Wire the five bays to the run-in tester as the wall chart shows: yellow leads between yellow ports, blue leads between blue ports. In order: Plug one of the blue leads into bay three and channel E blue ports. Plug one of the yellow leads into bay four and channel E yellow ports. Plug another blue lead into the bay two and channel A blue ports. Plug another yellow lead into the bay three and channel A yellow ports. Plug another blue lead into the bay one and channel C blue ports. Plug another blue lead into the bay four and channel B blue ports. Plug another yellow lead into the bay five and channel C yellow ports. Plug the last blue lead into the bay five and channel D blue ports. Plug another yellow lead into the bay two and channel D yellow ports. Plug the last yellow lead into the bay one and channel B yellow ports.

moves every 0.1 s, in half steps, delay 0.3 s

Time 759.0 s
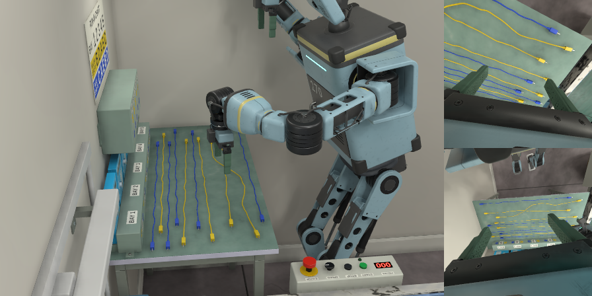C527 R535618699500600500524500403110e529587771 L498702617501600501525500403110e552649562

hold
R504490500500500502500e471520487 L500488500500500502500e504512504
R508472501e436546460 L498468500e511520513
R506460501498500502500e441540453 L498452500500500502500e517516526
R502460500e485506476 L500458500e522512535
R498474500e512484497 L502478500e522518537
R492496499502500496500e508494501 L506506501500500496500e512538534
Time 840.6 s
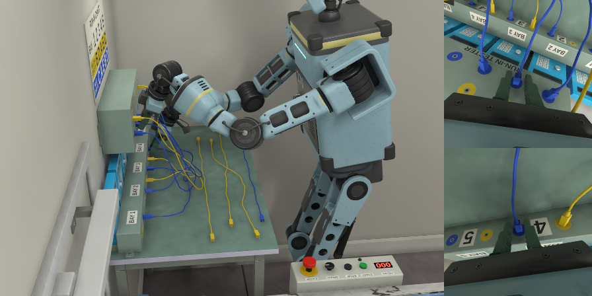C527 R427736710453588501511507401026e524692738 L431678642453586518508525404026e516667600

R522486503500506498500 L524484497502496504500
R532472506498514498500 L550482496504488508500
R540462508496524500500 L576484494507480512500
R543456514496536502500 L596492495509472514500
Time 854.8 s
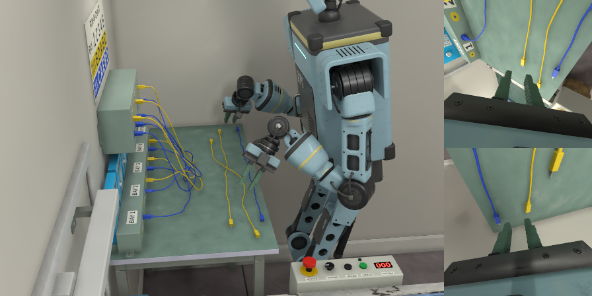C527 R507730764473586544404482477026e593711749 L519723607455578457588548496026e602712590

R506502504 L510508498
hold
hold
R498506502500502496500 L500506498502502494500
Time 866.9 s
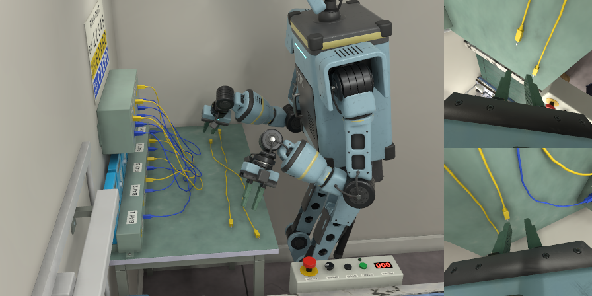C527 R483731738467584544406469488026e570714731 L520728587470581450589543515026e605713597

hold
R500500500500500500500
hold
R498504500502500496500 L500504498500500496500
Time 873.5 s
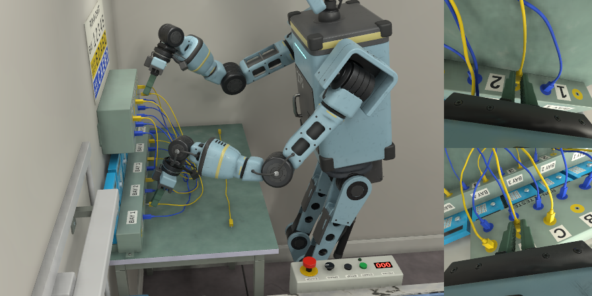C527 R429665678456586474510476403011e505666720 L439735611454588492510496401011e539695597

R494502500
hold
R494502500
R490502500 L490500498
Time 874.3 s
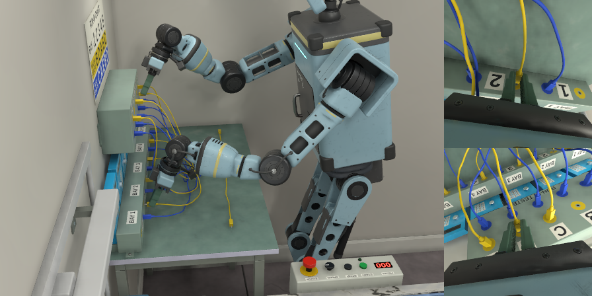C527 R428665678457586474510476403011e505664720 L438735611455589492510496401011e537694598

R482502499 L480500499
hold
R486502499
L490500500
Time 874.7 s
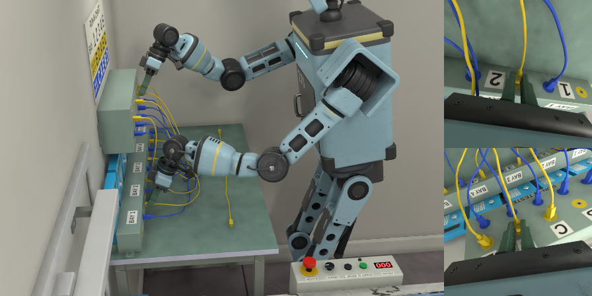C527 R426665678457587474510476403011e504663720 L437734611456589492510496401011e535692599

R494502500 L494500500
R500502500 L500500500
L502500500
R500502500
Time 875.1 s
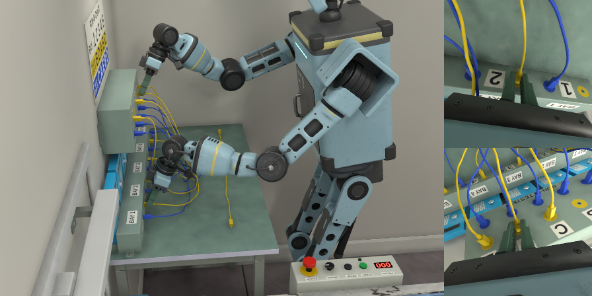C527 R426665677457587474510476403011e504663720 L436735611456589492510496401011e535693598

hold
hold
R500502502502500500500
R500502500502500500515 L502500500500500500515
hold
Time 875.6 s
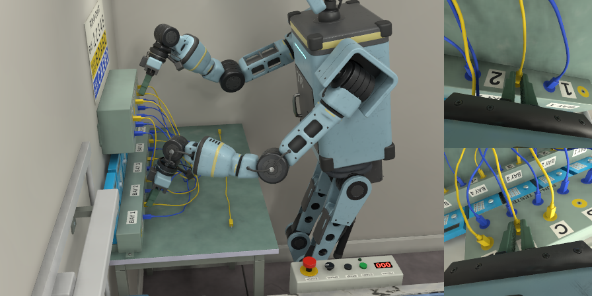C527 R426665677456586474510476403011e505664720 L436735611455589492509496401011e536693598

hold
hold
R502496502 L500498500
R510490504 L506494502
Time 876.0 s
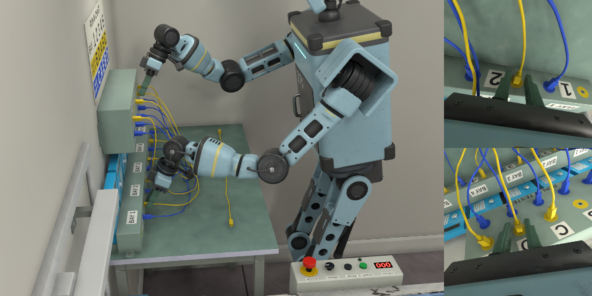C527 R426665677456586475510477403026e505664720 L437735611455589492509496401026e536693598

R524484507498502502500 L516486503
R551480514492510508500 L530474503502492502500
R575482520489518515500 L538464500504484504500
R589492524487522519500 L542460498504474506500
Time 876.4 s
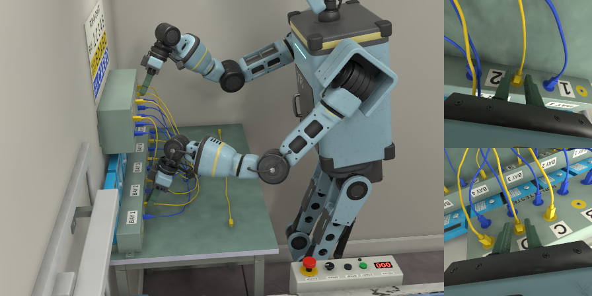C527 R429663678455586475509476403026e505666720 L438733611455589492509496401026e538694598

R593502523485524521500 L540458496506466508500
R582520540487530519500 L544466496508462510500
R567538563489538513500 L552474493508458510500e539526510
R552558584492542502500 L560490491508456510500
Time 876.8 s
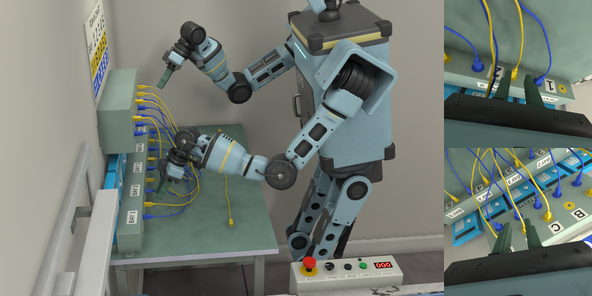C527 R447661683440576475499467405026e515682724 L447724611453587487527501404026e544699598

R537570598496544496500 L561504487511454511500
R529576607498546492500e567548553 L565512487511454511500
R529578609498546490500e566542549 L567514487509454512500
R529578609497546488500e566536541 L565514487509454512500
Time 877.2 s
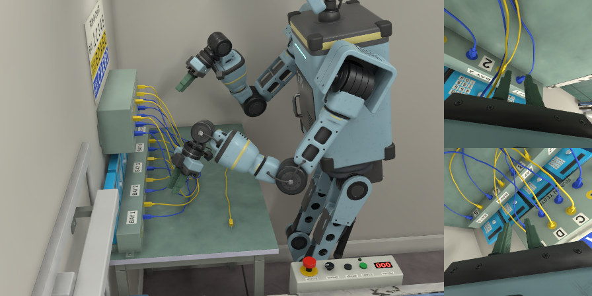C527 R459672700431572490473461412026e529697732 L460722609451585478557511418026e554706602

R531580607497548486500e564532535 L567516487509454512500
R533578605499548488500 L567512487509456512500
R539582600499546486500 L567516487508456510500
R547584592499546486500 L563514487509456512500e553510517
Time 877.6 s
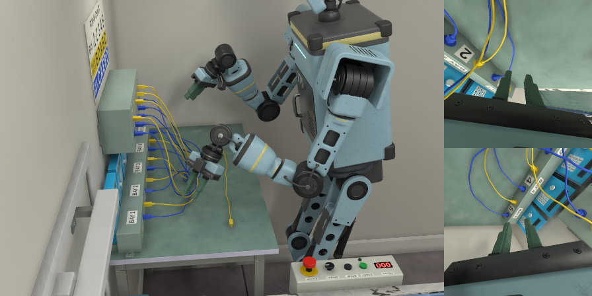C527 R466689723437577511441463428026e544705742 L475724606454582467580523444026e568711607

R556588579499548486500 L561512487509458512500e548508504
R562590571499546488500 L557512487508462510500e540506492
R561588565499544488500 L550510490506466508500e534504494
R557582561501540488500 L546510490506468508500e532502496
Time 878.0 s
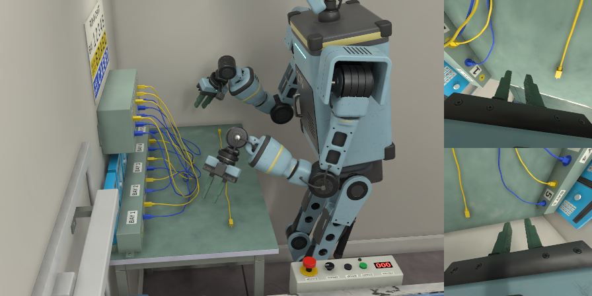C527 R476708744453583530417469454026e559711746 L489728603459581459591533475026e581714611

R551572554501536488500 L544510492506470508500e530502491
R540556540502528490500 L536508492504476506500e524500491
R527538527502518494500 L524506495504484502500e516500499
R515520515502510498500 L512502497502492502500
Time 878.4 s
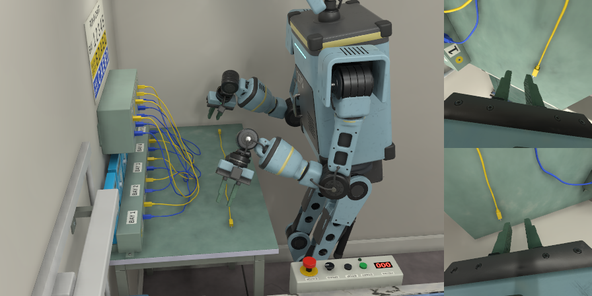C527 R489726757471586542404477482026e573713745 L500730600465581454592540500026e588714610

R504510506500504498500 L504502500
hold
hold
R500500500 L500502500500500498500
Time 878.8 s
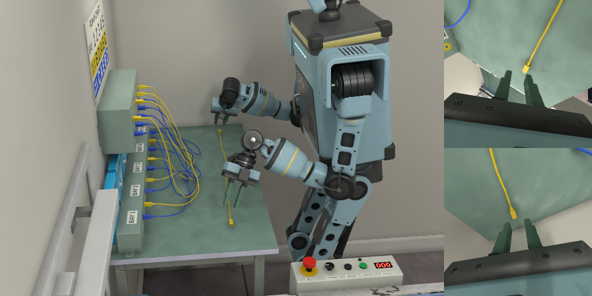C527 R493731761478586545403480491026e576713745 L503730600467582452591541508026e591714610

R500504502500500496500 L500506496502500492500
R500512504502502490500 L500512494501502486500
R498520506501502482500 L500518492501502480500
R498528508501502478500 L501524488503502474500e470498509
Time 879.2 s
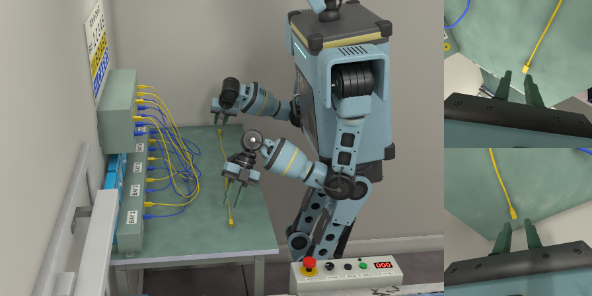C527 R493732762479587545402481491026e575713745 L503731599469583453592539508026e590714610

R498530510501502480500 L501526488503504472500e470498509
R500528508501502484500 L502526490503504476500e474498505
R500526506502502490500 L502526490501502484500e487498511
R500526506 L502528492
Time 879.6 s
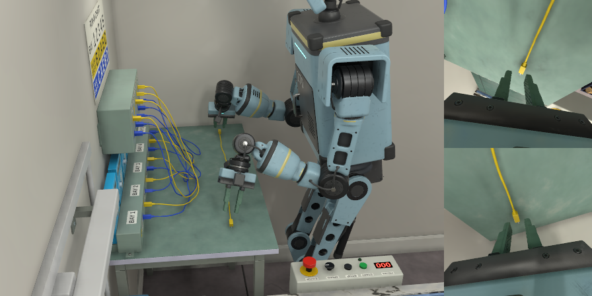C527 R492737763493588546400495493026e570713745 L503736597484587454597521506026e584714611

R500520504 L500524494
R502514502 L500518496
L502510498
hold
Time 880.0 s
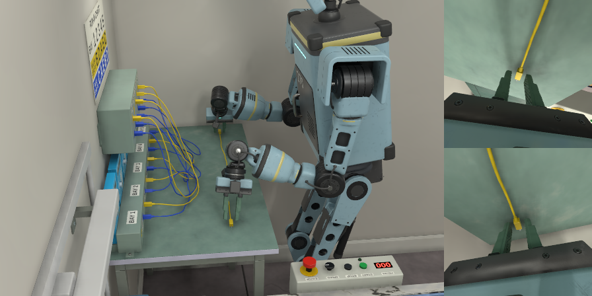C527 R492743765497588547400500494026e569713745 L503742595490589455599514505026e583714612

hold
R500502500500500500474 L502504500500500498474
hold
hold
L496502498
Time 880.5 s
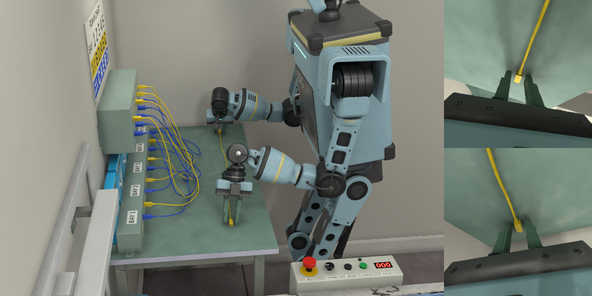C527 R493743765497588547400500494025e569713745 L503743595490589455599514505024e583714612

R496496498498498504500 L496500500500502502500
R498484494498498510500 L496496500498504504500
R499466484499498516500 L498490504498508508500
R499448470499494522500e520502497 L500480508497512512500
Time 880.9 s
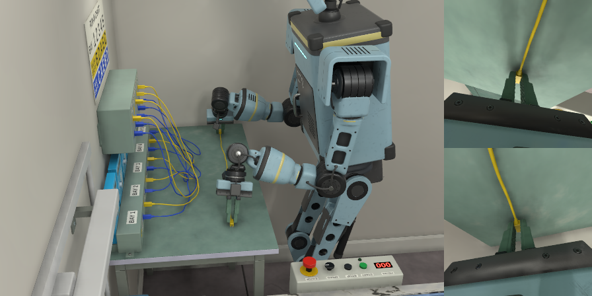C527 R493743765497588547400500493011e569713745 L504743595490589455599514505011e583714612

R491434448497486524500e516502495 L500474510497514514500
R482428425495474520500e500502490 L498474508497516514500
R476426409497466516500e485500485 L494474504495518512500
R471426401497462516500e473500481 L490474498492522510500
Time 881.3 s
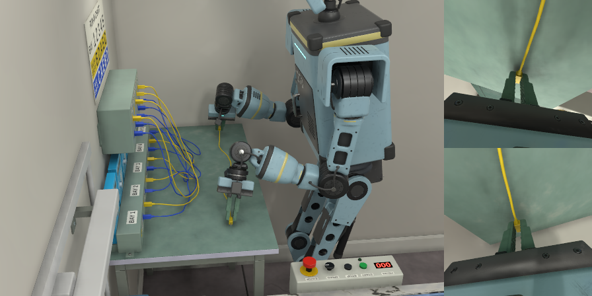C527 R492734759483587545402486489011e573713744 L503740596481587454598521498011e587714611

R471424397495462516500e465498478 L477470487492526506500
R473426397497460514500e459496476 L467472472492532498500
R471422397497460516500e453492474 L456470460492536494500
R471426395497460516500e451490472 L454474456490538492500
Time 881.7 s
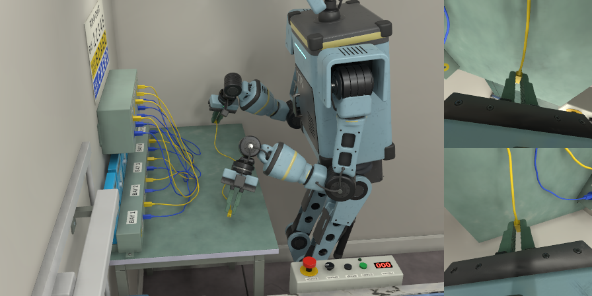C527 R487718739461585535410473465011e568713740 L502734597466582455594529482011e590715605

R471428393497458516500e446488469 L452478456488538493500
R471430391497458514500e442484463 L450482460488538491500
R468436387499458512500 L446490467489538489500
R468440387500460510500 L443498473489538489500
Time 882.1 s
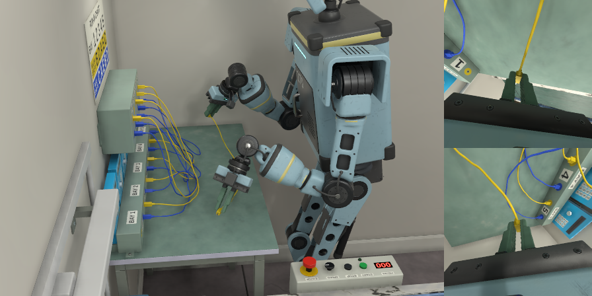C527 R480701716443580518429462441011e557711734 L492727589457581459586523455011e583713592

R470444385500460506500 L441506479489538487500
R470444385500460504500 L441508481489538487500
R470442385502462502500 L441508481489538489500
R470444387504462500500e437448443 L443508481489538487500
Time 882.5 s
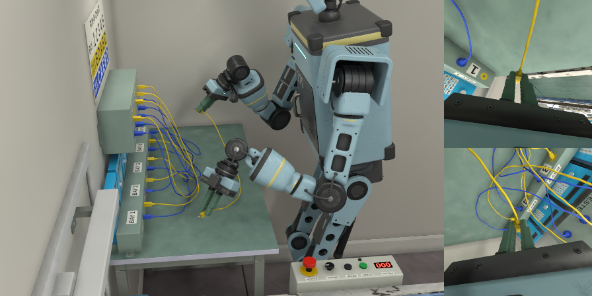C527 R474688691434575499453457423011e544705722 L480726582453581465571510430011e574709582

R471446389504464498500e439440443 L443508481489538487500
R469446391506464496500e435430449 L443510483489538487500
R457454404508466494500e423418480 L447512483489534487500
R434468427508468492500e414408510 L453514486489532487500
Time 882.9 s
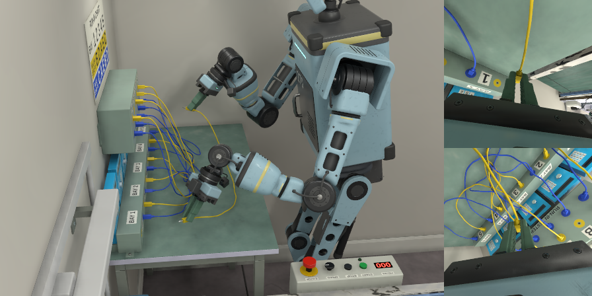C527 R467675666436575482478460411011e530694709 L467728577452583471548497412011e563703574

R416484454508470490500e427410516 L461518490491528488500
R411492472505474488500e446420503 L468520494493524488500
R425494482504480492500 L476516495496520492500
R447498489504486496500 L486512497496514494500
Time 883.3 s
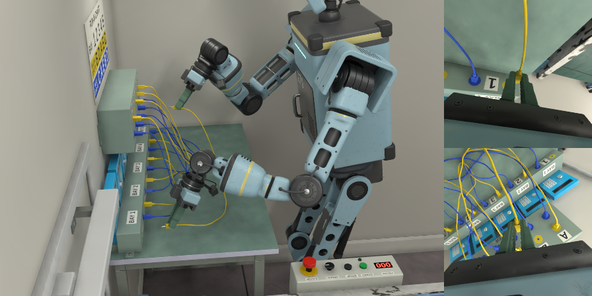C527 R455667647447580473498467406011e513675707 L456731574454586476523486404011e554697571

R470498495502494498500 L494506498
R486500501500498498500
R496502502 L500500502500500500500
L500500500
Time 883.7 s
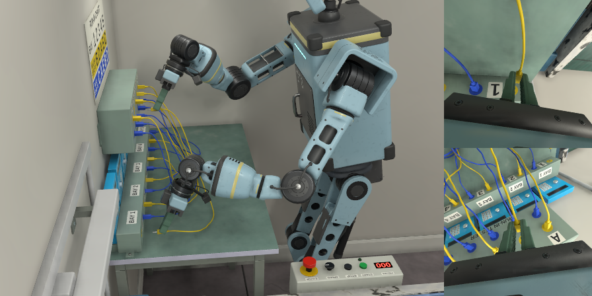C527 R441666643456584469509470405011e508664706 L451734573456587479510481402011e550695571

hold
hold
R490500500 L490500498
R478500499 L480500499
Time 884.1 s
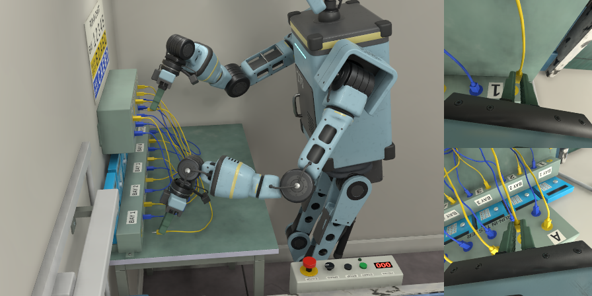C527 R440666643456584469510470405011e508664706 L451735573456588479509481402011e550695571

R474500497 L474498499
R476500497 L474500499
R478500499 L478500497
R482498499 L482500499
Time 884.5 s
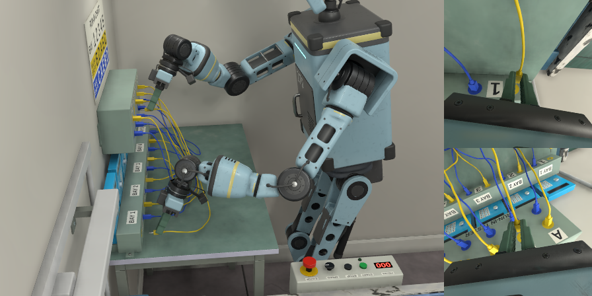C527 R436666643456584469509470405011e507661705 L447735573457588479510481402011e547693572

R486500499 L484498499
R488500499 L488500499
R490502498 L494500498
hold
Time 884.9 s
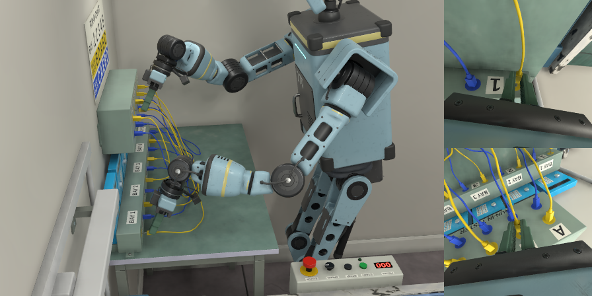C527 R433665643456584469509470405011e506658704 L443735572457588479509481402011e543691574

hold
R496502500
hold
R494502500 L496502498
R488502499 L490502498
R482502499 L484502497
R480502499 L480502497
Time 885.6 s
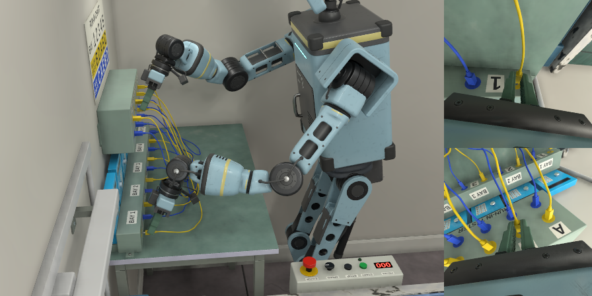C527 R432665643456584469509470405011e506657704 L443734572456588479509481402011e542691574

R478504497 L480502497
R478504497 L480502497500502502500
hold
hold
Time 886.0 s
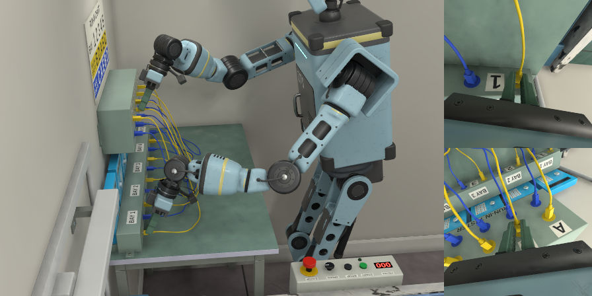C527 R430665643457585469509470405011e505654703 L441734572457588479510481402011e540690575

hold
R494504500 L496502500
R500504500 L502502500
R502502500
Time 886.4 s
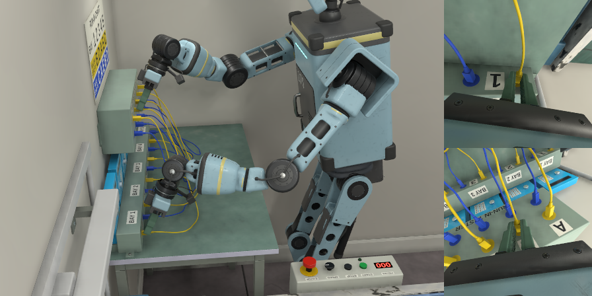C527 R429665643457585469509470405011e505654703 L440734572457588479509481402011e539689575

hold
hold
R500502500500500500519 L502502500500500500519
hold
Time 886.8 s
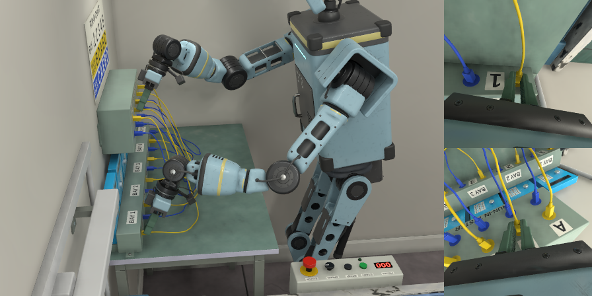C527 R429665643456584469509470405011e505656703 L440734572456587479509481402011e541690575

hold
hold
R506494504500500502500 L500496500
R516488507498498506500 L504496502
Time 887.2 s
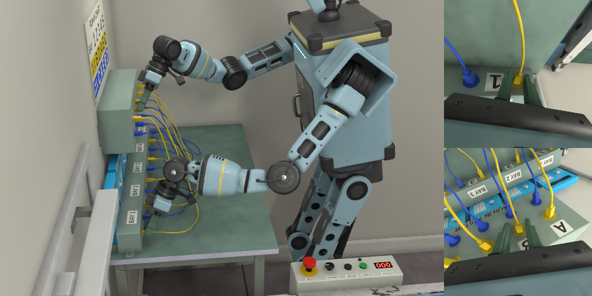C527 R429666643456584469509470405030e505656703 L440735572456587479509481402030e541690575

R533484510498500510500 L510492504
R555484515497502516500 L516488503
R575486518497504520500 L520482503500498500500
R593496525499510520500 L526472507502494500500
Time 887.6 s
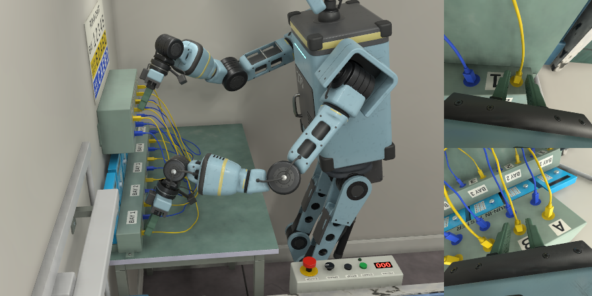C527 R432664644453582468511469405030e506660706 L441734572456587479509481402030e542691574

R600508535501514514500 L535464510504492502500
R581530560502514502500 L541460512504488504500
R552550586504514490500e527552555 L545460512504482504500
R529564603501512482500e527550567 L547464520506480504500
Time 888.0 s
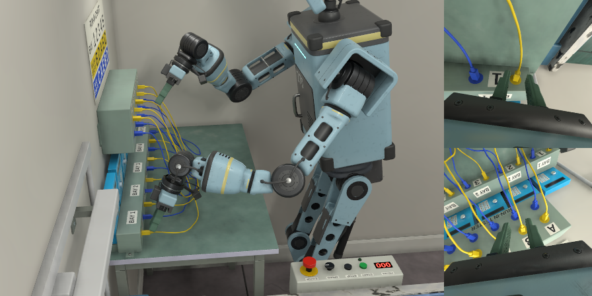C527 R450662648441574469511470405030e513676712 L446729574456587479512482402030e546693572

R519570611499510482500e536552574 L549470528506480506500e528518499
R518574613499508484500e544554580 L554478533506480506500
R517570611497506488500e552548586 L554482537506482506500
R517570611498508494500 L554486541506482506500
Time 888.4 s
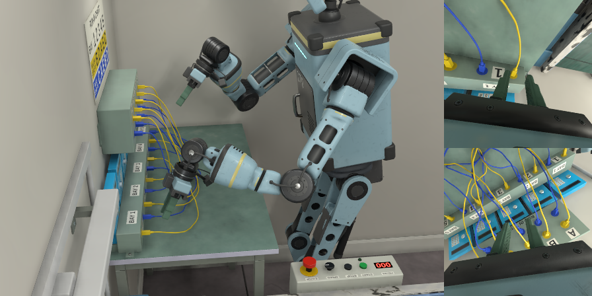C527 R461673667443579475500470405030e520688726 L456720577456587477525487404030e552697571

R515568611502510500500 L552486540506480504500
R515570611508514506500 L550488538506482504500
R515570611514518507500 L548490536506484504500
R517570609522524505500 L544492532504484504500
